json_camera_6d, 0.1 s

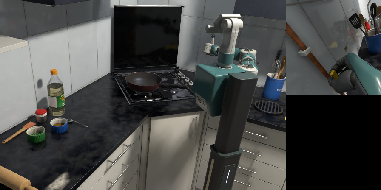R 616 -333 2118, 22 0 97, 96 14 -22, 5, tips 15 39 123, 21 57 125, 5 61 125, -13 62 121, -28 58 109. Base. Camera 1751, 6 -89 -45
{"arm": {"position": [0.616, -0.333, 2.118], "rotation": [0.140, -0.990, -0.029, 0.965, 0.143, -0.222], "gripper": 0.005, "thumb": [0.015, 0.039, 0.123], "index": [0.021, 0.057, 0.125], "middle": [0.005, 0.061, 0.125], "ring": [-0.013, 0.062, 0.121], "little": [-0.028, 0.058, 0.109]}, "base": [0.000, 0.000, 0.000]}

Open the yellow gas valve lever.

{"arm": {"position": [0.610, -0.331, 2.121], "rotation": [0.142, -0.989, -0.030, 0.966, 0.145, -0.213], "gripper": 0.000, "thumb": [0.016, 0.052, 0.118], "index": [0.020, 0.047, 0.121], "middle": [0.005, 0.056, 0.123], "ring": [-0.012, 0.056, 0.120], "little": [-0.028, 0.058, 0.109]}, "base": [0.000, 0.000, 0.001]}
